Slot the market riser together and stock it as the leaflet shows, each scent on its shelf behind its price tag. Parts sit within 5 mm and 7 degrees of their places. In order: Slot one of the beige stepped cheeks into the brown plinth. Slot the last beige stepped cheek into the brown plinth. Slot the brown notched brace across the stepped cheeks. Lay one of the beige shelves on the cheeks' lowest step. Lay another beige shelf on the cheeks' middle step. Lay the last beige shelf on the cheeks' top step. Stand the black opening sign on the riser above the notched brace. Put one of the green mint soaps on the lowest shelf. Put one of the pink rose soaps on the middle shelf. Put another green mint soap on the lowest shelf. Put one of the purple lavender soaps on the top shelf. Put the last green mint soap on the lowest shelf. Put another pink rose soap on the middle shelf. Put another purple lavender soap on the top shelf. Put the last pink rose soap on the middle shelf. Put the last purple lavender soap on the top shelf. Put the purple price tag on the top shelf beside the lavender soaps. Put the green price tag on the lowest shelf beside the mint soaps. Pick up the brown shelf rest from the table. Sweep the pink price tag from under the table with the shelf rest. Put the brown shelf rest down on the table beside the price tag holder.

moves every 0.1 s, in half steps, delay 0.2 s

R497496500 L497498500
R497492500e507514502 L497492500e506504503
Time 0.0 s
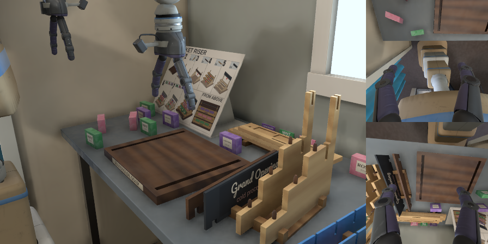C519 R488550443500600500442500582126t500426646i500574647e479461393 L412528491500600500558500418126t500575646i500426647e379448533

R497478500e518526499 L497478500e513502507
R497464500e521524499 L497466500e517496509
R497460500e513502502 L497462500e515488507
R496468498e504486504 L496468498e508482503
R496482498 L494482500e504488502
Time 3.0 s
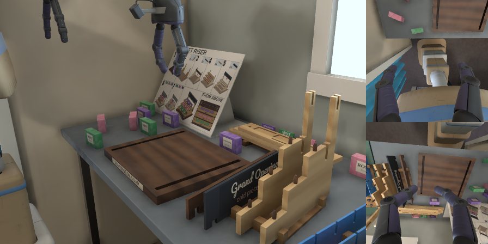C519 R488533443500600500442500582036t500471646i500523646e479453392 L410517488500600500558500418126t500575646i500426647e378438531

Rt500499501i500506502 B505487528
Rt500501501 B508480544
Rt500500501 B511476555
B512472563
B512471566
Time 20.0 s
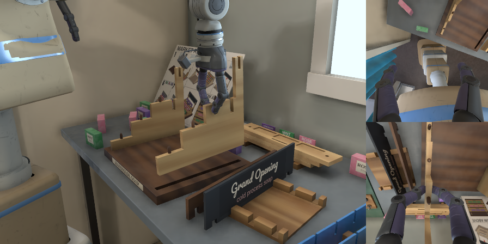C519 R511561450503600505446497584006t500492645i500514646e521467398 L412517489500600500582500442126t500575646i500426647e367438519

hold
hold
hold
R496500498501500499500
R496506498502500496500
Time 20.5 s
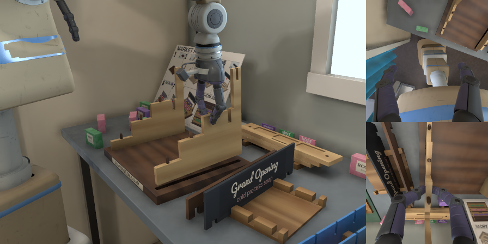C519 R511566450503600506447497585006t500492645i500514646e521471400 L411517489500600500582500442126t500575646i500426647e367438519

R497506497
R497506497
R496506498i500468482
R496504498
R494502497
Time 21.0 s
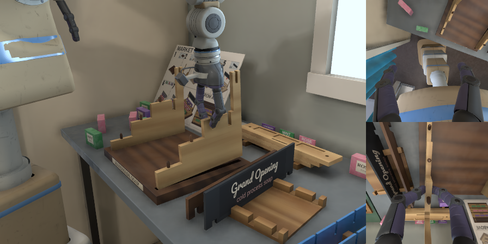C519 R511568450505600506447497585006t500492645i500514646e521472400 L412517489500600500582500442126t500575646i500426647e367438519

R492504497
R496506498500500503500
R500510500498500504500
R503512503496500504500
R503510503
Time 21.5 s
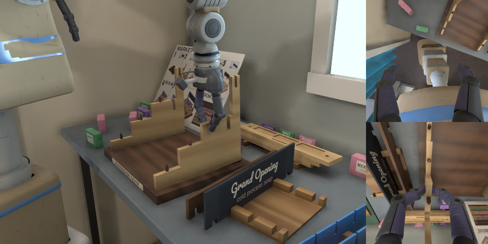C519 R510571449503600506447497585006t500492645i500514646e521474401 L411517489500600500582500442126t500575646i500426647e367438519

R501508501500500503500
R499504501500500503500
R499500501
hold
hold
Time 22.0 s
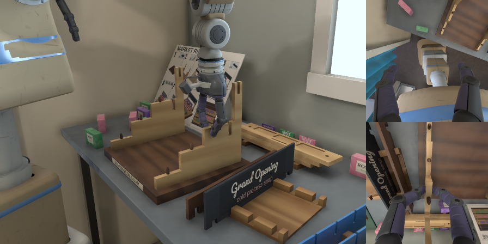C519 R511574450500600504447497585006t500492645i500514646e521476402 L412517489500600500582500442126t500575646i500426647e367438519

Rt500515493i500475488 L496480498500492500500e490484490
R497496500t500505498i500491497 L494462497500478500500e479466478
Rt500499500i500501500 L496470498500452500500e477460473
Rt500497500i500503500 L497484500500424500500e483470477
Rt500496500i500505500 L497494500500410500500e496492493
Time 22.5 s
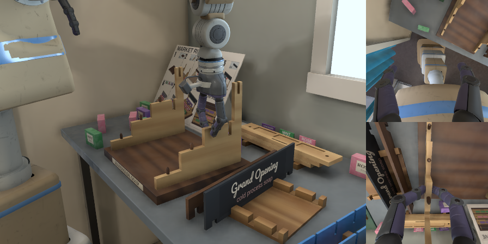C519 R511574450500600504447497585007t500491646i500514646e521476403 L411512489500600500588500453126t500575646i500426647e365434517

R497492500 L497500500500404500500
R496476498i500502500 L497502500501406499500e501502501
R496456498t500495500i500499500 L497500500501404499500e499496496
R490430493499500499500 L496500498500406500500
R483408488496500498500t500496500i500499500 L497506497500412500500
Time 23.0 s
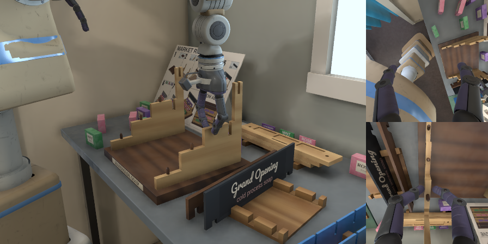C519 R511571450500600504447497585016t500486646i500519646e521475402 L412512489500600500593500536126t500575646i500426647e363431514

R468398478493500498500e489436488 L497520500500440500500
R454392467490500496500t500499500e477414494 L497530500500466500500
R448392461489500494500e466402494 L496520498499486499500
R447392459487500495500e458400491
R448394461487500495500e454410489 L496498498501500499500
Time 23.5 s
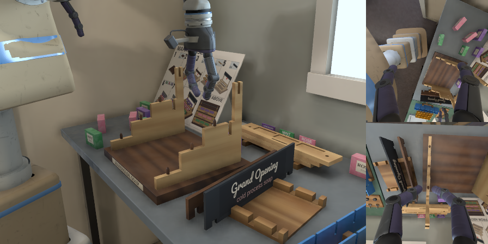C519 R504546445504600500447502585020t500482646i500518646e518459398 L412517489499600500558500581126t500575646i500426647e365434516

R453408465489502497500e451420486
R465442472490502498500e462446492
R475472483492500500500
R486490491
hold
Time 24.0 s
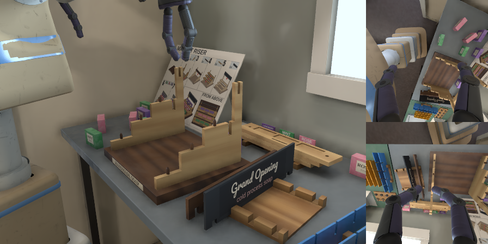C519 R493524435508599492448511584020t500482646i500518646e507437393 L411517489500600500558500582126t500575646i500426647e365434517

hold
hold
hold
hold
hold
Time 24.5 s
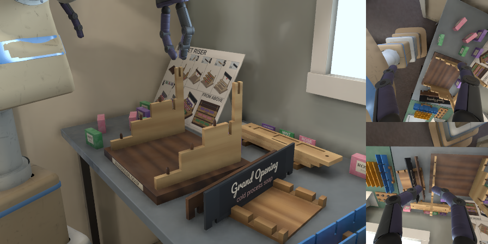C519 R492524435507599491447512584020t500482646i500518646e506436393 L412517489500600500558500582126t500575646i500426647e365434517

R496498498
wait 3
B501496503
B503484510
B507469519
B510458526
R509502495 B511451530
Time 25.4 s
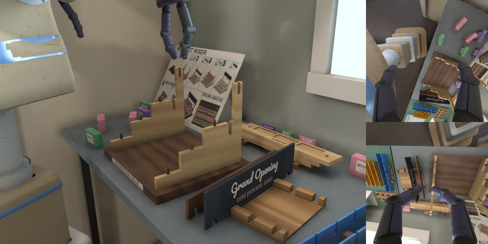C519 R494523435508599490446512583020t500482646i500518646e510436394 L412517489501600500557500582126t500575646i500426647e367434515

B511450531
B510457527
B507468520
B503483510
hold
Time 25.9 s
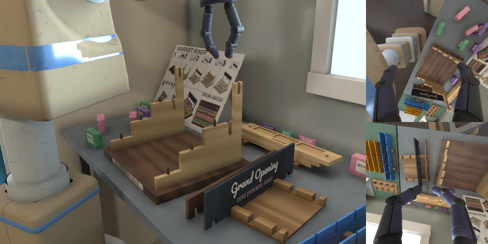C519 R518524437508599492438511577020t500482646i500518646e536436398 L431517481500600500548500588126t500575646i500426647e381434503

hold
hold
hold
hold
hold
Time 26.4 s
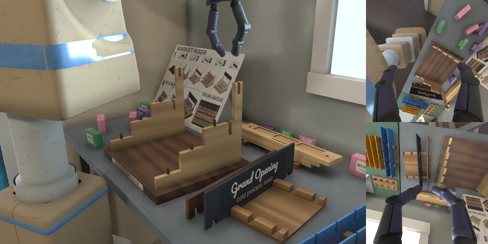C519 R520523438509599492436512576020t500482646i500518646e540436399 L432517481500600500546500589126t500575646i500426647e383434501

hold
hold
R496504498e517530509 L496506498e508520509
R499520499e532570519 L499520499e515552522
R500536500e527578516 L499534499e518574524
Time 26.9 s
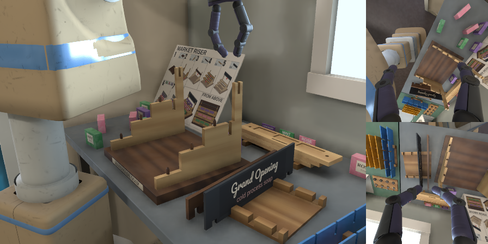C519 R520524437508599492436512576020t500482646i500518646e540436398 L433517480500600500546500589126t500575646i500426647e384434501

R499540499e510560510 L499540499e518578522
R496534498e501542504 L496536498e512564513
R494520497e500526503 L494522497e507536504
R496504498
hold
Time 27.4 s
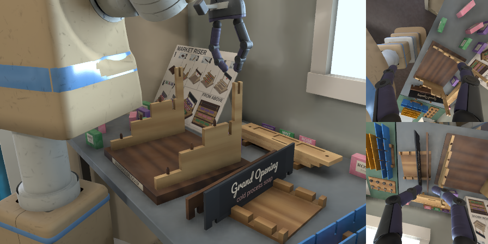C519 R521533437508599492436512576020t500482646i500518646e545452401 L433526480500600500546500589126t500575646i500426647e387451506

hold
hold
hold
R503510500t500499500i500501500e499500501
R511526503e499502501
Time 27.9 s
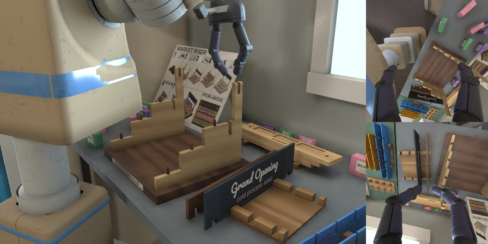C519 R521534437508599492436512576020t500482646i500518646e545453401 L433527480500600500546500589126t500575646i500426647e388452506

R517552503e504510507 L497498500
R521578502501498501500e515530516
R517600495e528556520
R510610487504496502500e531572518
R499612479506494503500e531580512
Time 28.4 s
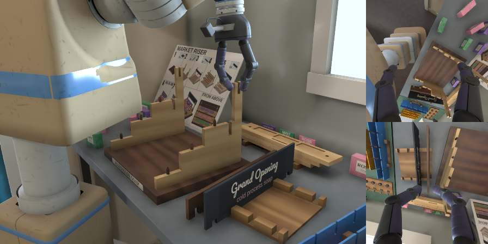C519 R525545438508599491436512576022t500481646i500519646e546456403 L433527480500600500546500589126t500575646i500426647e387452506

R491608473506494503500
R488604476506496503500
R488596479e515582507
R490572487503498500500e510570504
R494552494e509552497
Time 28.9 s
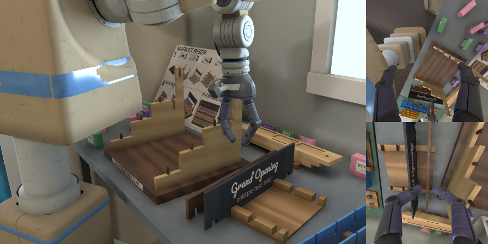C519 R525576434505600494433508573022t500481646i500519646e553477407 L433527480500600500546500589126t500575646i500426647e387452506

R497524497e504526496
R497506497e503510494
hold
hold
R497496500500500500500
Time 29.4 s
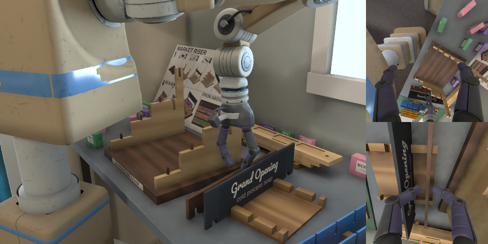C519 R525588432505600495432507573022t500481646i500519646e555488408 L433527480500600500546500589126t500575646i500426647e387452507

hold
R497504500t500505500i500496500
R496516498
R496524498t500505500i500496500e501526501
R497522500t500505500i500496500e503528497
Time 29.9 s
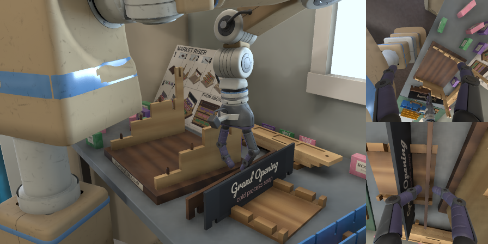C519 R525590432505600495432507573018t500483646i500517646e555489408 L433527480500600500546500589126t500575646i500426647e387452506

R499514499t500505500i500496500e500522497
R496508498t500505500i500496500e501512499
Rt500505500i500496500
Rt500503499i500496499
Rt500509495i500485493
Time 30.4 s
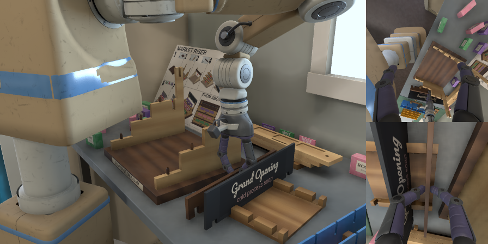C519 R524595432505600495432507573007t500489646i500513647e555495408 L433527480500600500546500589126t500575646i500426647e387452506

Rt500516491i500475487
R499488499t500518490i500473485
R499470499
R497448500
R499430501e502452490
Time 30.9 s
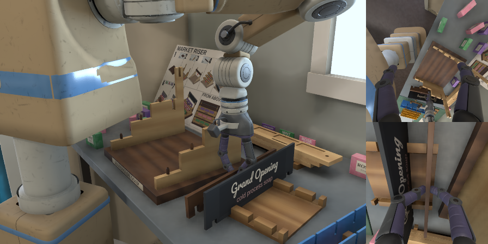C519 R525593432505600495432507573003t500491645i500511646e555494407 L433527480500600500546500589126t500575646i500426647e387452506

R504412504500494500500e499436484
R510396513500488500500e496428479
R523396527500476497500e493426479
R539406546502462496500e485428490
R550420560500450494500e483442502
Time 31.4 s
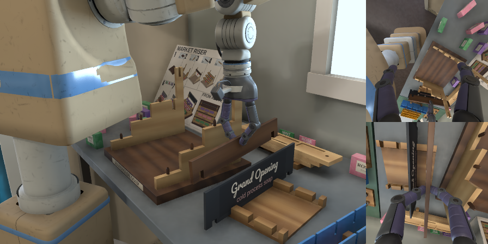C519 R527571434505600497427506568003t500491645i500511646e555480403 L433527480500600500546500589126t500575646i500426647e387452506

R554436570502442493500e483458514
R551442576503438492500
R541442577503436489500
R525440578502436487500
R507440579500438486500
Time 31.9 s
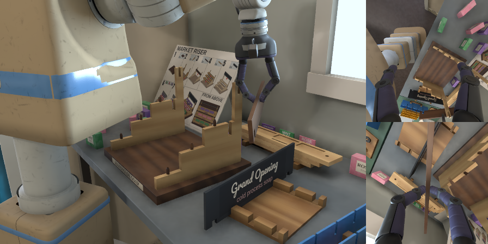C519 R541552453511599503403510524003t500491645i500511646e551466403 L433527480500600500546500589126t500575646i500426647e387452506

R484440582500440486500e449450557
R457440583499442487500e437442561
R432444571499452487500e435454559
R411454558499464490500e435466557
R399464545499474493500
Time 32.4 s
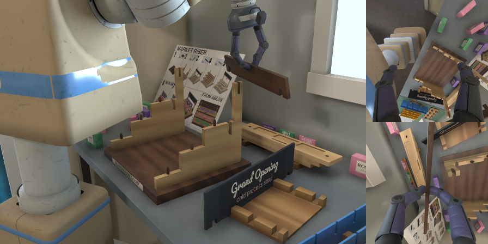C519 R537537475518598510407521468003t500491645i500511646e539454416 L433527480500600500546500589126t500575646i500426647e387452506

R389468537500480494500e425470549
R392490529500486497500e427476545
R408522519500492500500e444500546
R435552513500496500500
R466574505
